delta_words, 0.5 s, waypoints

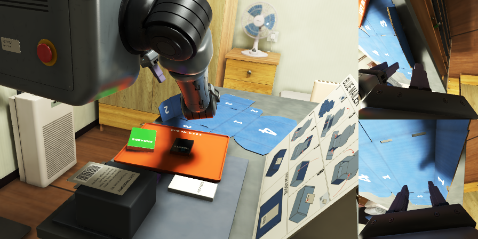R 111 373 1213, 35 91 23, -81 17 56, 50. L -49 348 1259, 56 83 3, -51 32 80, 0. Base. Camera 1403, 3 38 92, 100 -7 0

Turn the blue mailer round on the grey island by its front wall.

R left 54 up 4 away 54 tipnear 3 tipright 3 L left 24 down 1 near 72 tipaway 15 cw 25 tipleft 8 B500500500
